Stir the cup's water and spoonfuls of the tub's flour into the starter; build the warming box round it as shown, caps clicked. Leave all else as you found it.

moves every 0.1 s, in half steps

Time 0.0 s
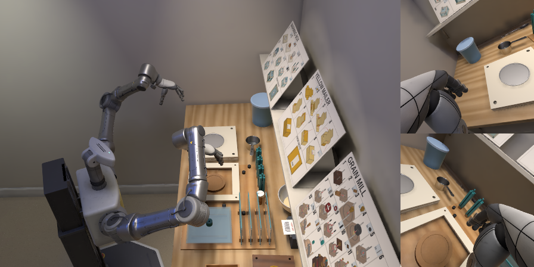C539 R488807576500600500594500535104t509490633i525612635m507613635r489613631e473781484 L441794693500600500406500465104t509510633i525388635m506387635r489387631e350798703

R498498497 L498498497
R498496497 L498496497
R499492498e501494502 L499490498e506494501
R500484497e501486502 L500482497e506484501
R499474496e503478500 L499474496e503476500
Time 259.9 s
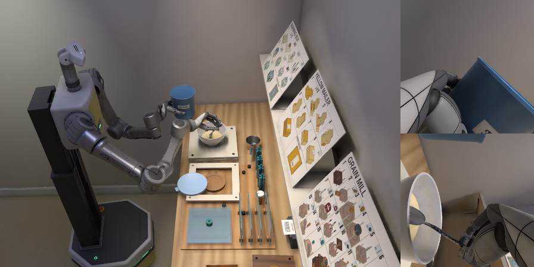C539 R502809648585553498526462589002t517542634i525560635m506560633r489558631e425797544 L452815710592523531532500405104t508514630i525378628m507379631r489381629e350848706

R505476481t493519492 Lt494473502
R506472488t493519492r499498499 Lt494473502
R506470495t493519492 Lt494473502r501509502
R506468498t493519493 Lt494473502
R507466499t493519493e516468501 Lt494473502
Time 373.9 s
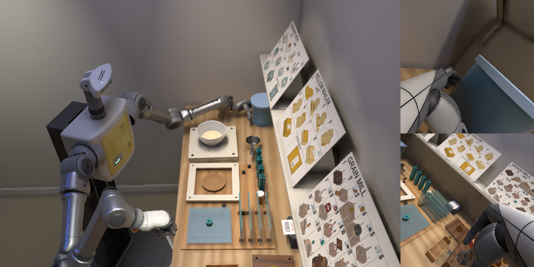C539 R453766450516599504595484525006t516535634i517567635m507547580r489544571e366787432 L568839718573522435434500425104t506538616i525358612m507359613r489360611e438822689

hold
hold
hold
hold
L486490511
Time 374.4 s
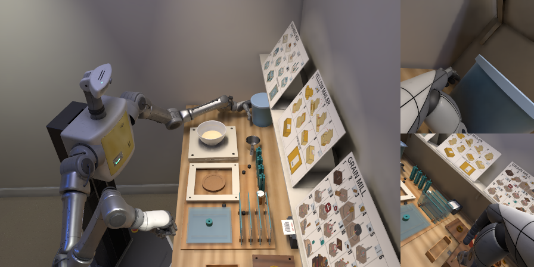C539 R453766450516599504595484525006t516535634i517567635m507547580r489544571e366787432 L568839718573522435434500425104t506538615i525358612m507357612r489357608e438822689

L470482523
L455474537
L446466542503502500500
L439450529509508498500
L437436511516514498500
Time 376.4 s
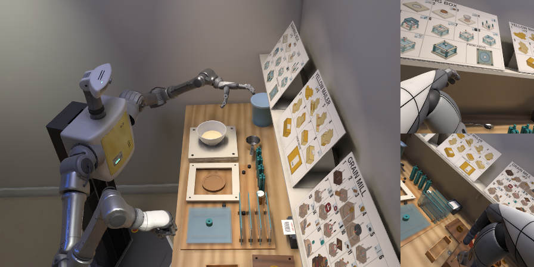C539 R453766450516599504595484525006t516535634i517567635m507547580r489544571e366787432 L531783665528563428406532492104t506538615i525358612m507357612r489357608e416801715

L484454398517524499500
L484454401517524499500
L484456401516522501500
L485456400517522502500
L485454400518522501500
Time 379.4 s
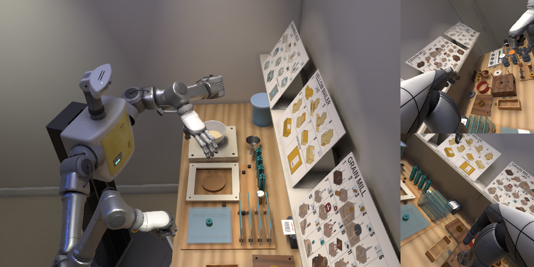C539 R453766449516599504595484525006t516535634i517567635m507547580r489544571e366787432 L481740527510599486444517581104t506538615i525358612m507357612r489357608e499733627

hold
hold
hold
L499500506
L499500508
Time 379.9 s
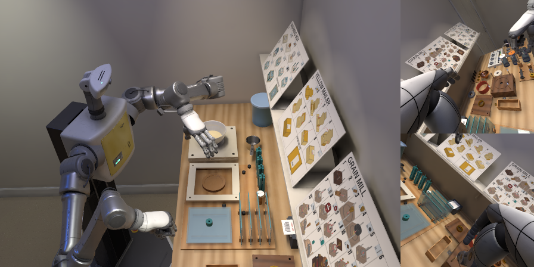C539 R453766449516599505595483525006t516535634i517567635m507547580r489544571e366787432 L481740527509599486444517581104t506538615i525358612m507357612r489357608e499733627

hold
hold
hold
hold
B498501506
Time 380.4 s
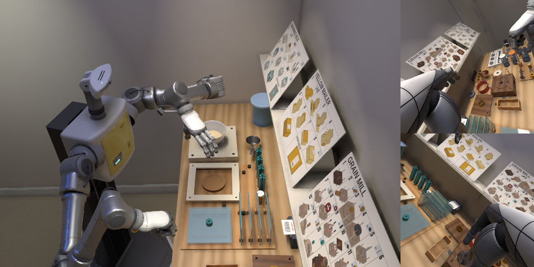C539 R453766449516599504595483525006t516535634i517567635m507547580r489544571e366787432 L481740527509599486444517581104t506538615i525358612m507357612r489357608e499733628

B494504517
B489507529
B485509541
B481511551
B478513559
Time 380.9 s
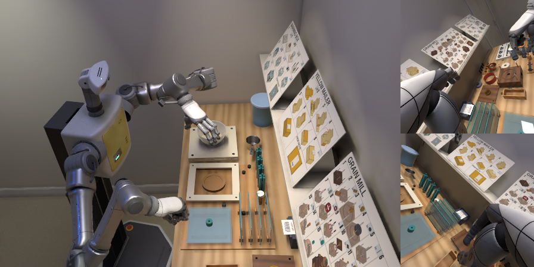C539 R464766468515599506591483537006t516535634i517567635m507547580r489544571e380787439 L482740549511599487434517573104t506538615i525358612m507357612r489357608e487733651

B476514567
B473515573
B472516576
B472516576
B472516575
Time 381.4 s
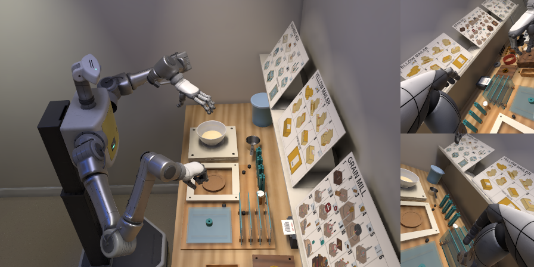C539 R480766512513599510578484560006t516535634i517567635m507547580r489544571e407787461 L475740595514598490417517552104t506538615i525358612m507357612r489357608e453733694

B473516573
B475515568
B478513561
B481511552
B484509543
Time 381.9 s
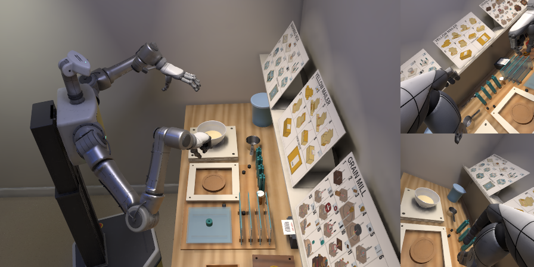C539 R484766553510599513561484578006t516535634i517567635m507547580r489544571e425787487 L459740633516598494406517531104t506538615i525358612m507357612r489357608e413733723

B488507531
B493504519
hold
hold
hold
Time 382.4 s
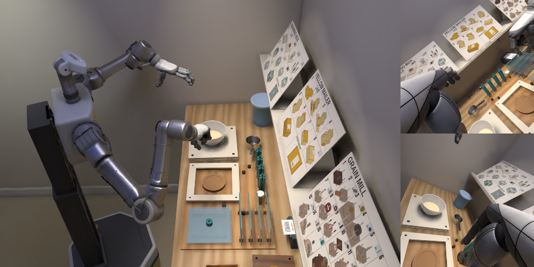C539 R483766564509599514556484581006t516535634i517567635m507547580r489544571e429787494 L453740642517598495405517524104t506538615i525358612m507357612r489357608e401733729

hold
hold
hold
hold
hold
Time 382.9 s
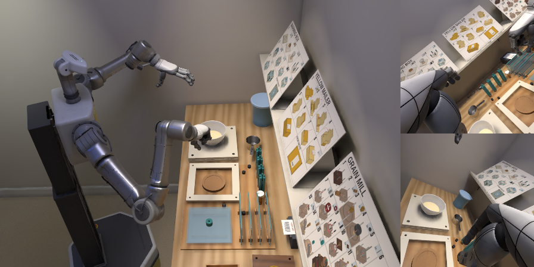C539 R483766564509599514556483581006t516535634i517567635m507547580r489544571e429787494 L453740641517598495405517525104t506538615i525358612m507357612r489357608e401733729

hold
Lt500501500i500501502m500501500
Lt500495505i500507509m500505505r499511507
Lt501484512i501518517m500510511r498553513
Lt502477515i501525519m500519517r499589490
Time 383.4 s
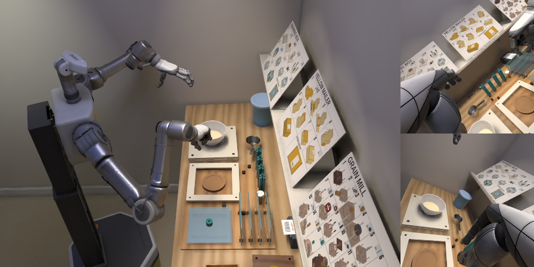C539 R483766564509599514556483581006t516535634i517567635m507547580r489544571e429787494 L453740641517599495405517525104t506533620i525364620m507361617r488373617e402733729

Lt503477512i501523514m500521516r501583460
Lt502485507i500513507r499547453
Li500506503m500513507
Lm500507503r502502491
Lr501501497
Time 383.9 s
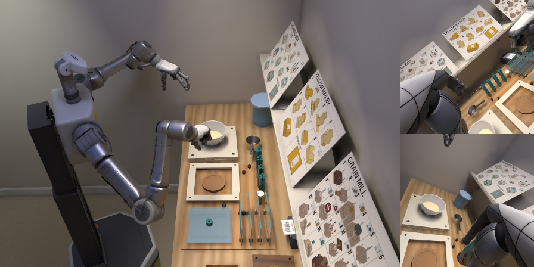C539 R483766564509599514556483581006t516535634i517567635m507547580r489544571e429787494 L453740641517599495405517525104t509510633i526386634m507385634r488456574e402733729

Rt499496501i500506501m500501502
Rt496478503i499527500m499505513r499500508
Rt493454498i502553491m498532537r498514534 Lr500500499
Rt491437484i503563479m497575537r496557549
Rt494449481i504549477m499581520r498593530
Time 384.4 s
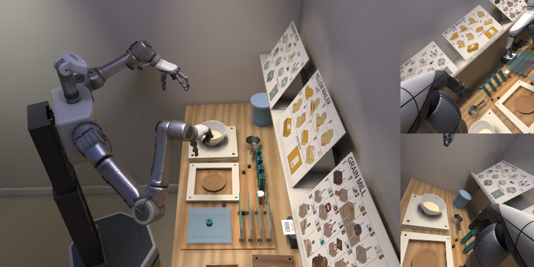C539 R483766564509599514556484581087t509493634i518616629m505576617r487557606e429787494 L453740641517599495405517525104t509510633i526387635m507387635r489457571e402733729

Rt497469483i506525485m501561498r501579507
Rt499486489i506510492m503527492r503543490
Rm502513493r502516492
Rt500498497m501507496r501509494
Ri500500501m500502500r500504498 Lt500499500i500501500m500501500
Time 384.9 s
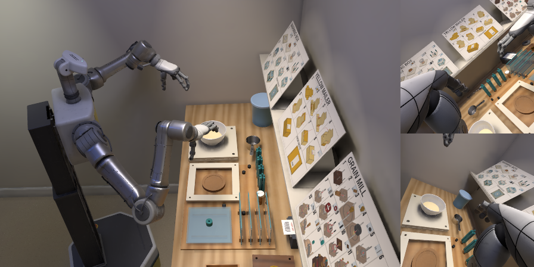C539 R483766564509599514556483581104t506462616i525642612m506640614r489639611e429787494 L453740641517599495405517525104t509510633i526387635m507387635r489457571e402733729

R502508506500498500500t500501500i500496504m500495505r500496504 L501508504500498497500t501496501i500504501m500505501
R510522513502496499500t501506504i500492508m500491509r500491509 L508524507501496494500t501493500i500507500m500508500
R521540524500492497500t501508507i500490509m500489509r500489510e509534521 L520544510501494492500t502491500i500509500m500510500
R533556535499490498500t501511509i500489509m500489509r500489509 L531564514499492488500t502490500i500510500m500511500
R541568546497488500500t501511508i500494505m500495504r500495504 L536578517499490486500t502490500i500510500m500511500
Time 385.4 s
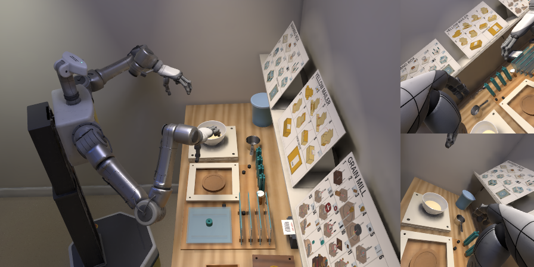C539 R487773567509599514552483584104t506467620i525634620m506632622r489632619e430793498 L457748643521598496405522521088t510501634i526397635m507396635r489457571e402741730

R544572557494488502500t500505504i500494504m500495504r500496503 L536588520501488482500t502489500i500511500m500511500
R541578562491490505500i500496503 L530598519501486479500t502489500i500511500m500511500
R536582563489494506500 L524602522500484477500t502489500i500511500m500511500
R525586559488498504500t500501500e518530552 L514602525500486474500t502489500i500511500m500511500
R514590557490500503500 L502606526499486473500t500501500i500501500m500501500
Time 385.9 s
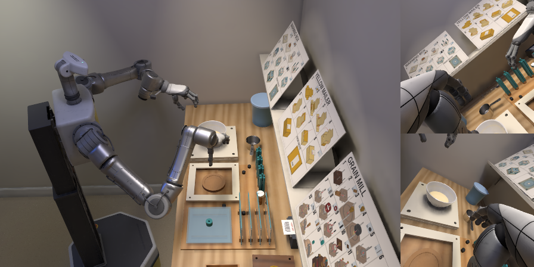C539 R499798584502600506545494589104t507475626i525626626m506626627r489627623e436799510 L468776649541591501409541508052t513483634i526415635m507415635r489457571e398766732

R503594553491504502500t499504502i500496502m500498501 L494608528499486470500t500491499i499505499m500505499r500500499e455612510
R494598545494510502500t500501500i500500501m500501500 L486608528498486468500t500501500i500502500m500502500r500499500e445610507
R485602529496512501500i500501500m500501500 L485606527498486468500t501497500i500505500m500505500r500500501e438608505
R476602511497512500500i500502499 L486606528498486468500t500499500i500500501m500501500r500500501e435602498
R471594492499510498500 L491598525499486470500t501484498i499507499m500507498r500500498e441588493
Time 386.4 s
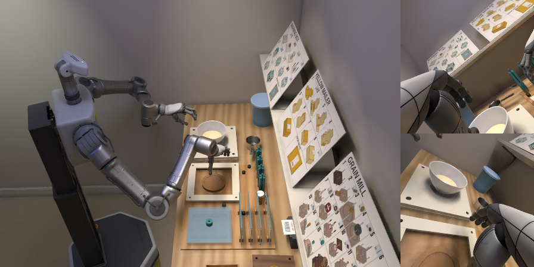C539 R498825593499600501552500585104t507477626i525626627m506626628r489627623e430813516 L467804657565576506424565496044t514480634i525420635m507420635r489457572e383795734

R473576478500506497500 L499586518500488474500t500500501i500502500m500501500r500500499e455570487
R478556474 L506566511500492480500t500501501e471548485
R484538479 L509544508499494486500r500500501
R490520487502500499500 L505524506499496493500t500501500
L501508504
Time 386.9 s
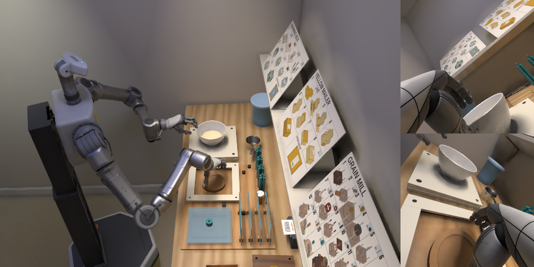C539 R493840588500600501554499584104t507477626i525626627m506626628r489627623e419820512 L468819660576564512436577491040t514477634i525422635m507421635r489456571e376808731

R497498500
hold
hold
hold
hold
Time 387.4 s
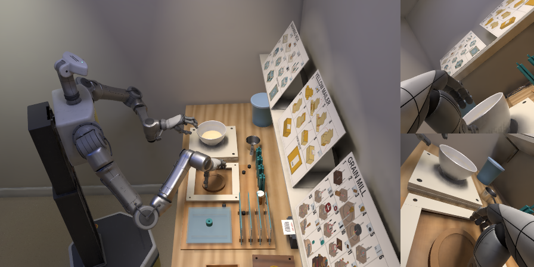C539 R493840588501600502554498584104t507477626i525626627m506626628r489627623e419820511 L469820660576564512436577490039t514477634i525422635m507421635r489456571e376808731

R496496505
hold
R497498502
hold
hold
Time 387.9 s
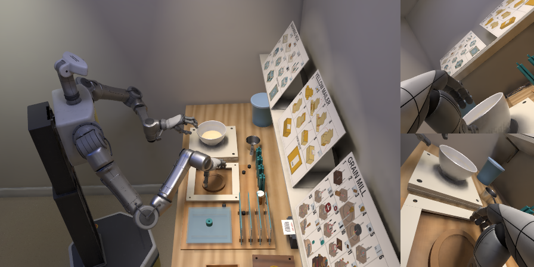C539 R493840588501600502554498584104t507477626i525626627m506626628r489627623e419820512 L469819660576564512436576490039t514477634i525422635m507421635r489456571e376808731

hold
L497498500e475538484
Le450574465
Le439586451
Le439584441
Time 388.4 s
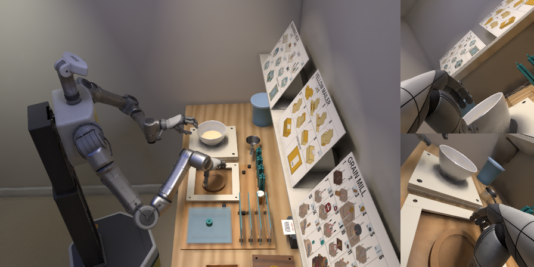C539 R493840588501600502554498584104t507477626i525626627m506626628r489627623e419820512 L469819660575565512436576491039t514477634i525422635m507421635r489456571e367820725

Le440580433
Le443574423
Le444568415
Le448562407
Le465540429
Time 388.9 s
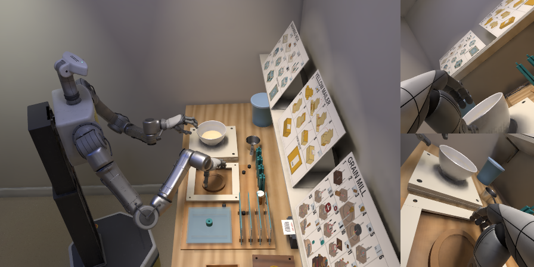C539 R493840588501600502554498584104t507477626i525626627m506626628r489627623e419820512 L469819660575565511436576491039t514477634i525422635m507421635r489456571e352840703

hold
hold
hold
R497512502
R497524500
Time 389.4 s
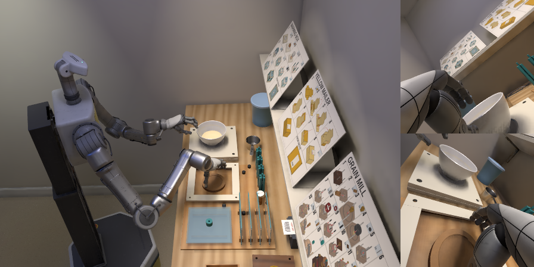C539 R493841588501600502554498584104t507477626i525626627m506626628r489627623e418820512 L469820660575565512436576491039t514477634i525422635m507421635r489456571e350842700

R497532500499500498500
R496532501
R496528501
R497520500
R498510501
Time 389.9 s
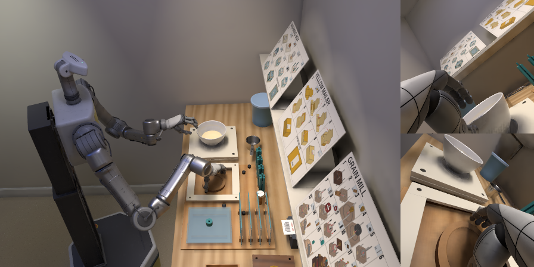C539 R493849588501600501554499584104t507477626i525626627m506626628r489627623e415823512 L469820660576564512436576490039t514477634i525422635m507421635r489456571e350842700

hold
hold
Rt500502500i500498501m500498501r500498501
Rt501505502i500495504m500494504r500495503
Rr500495503
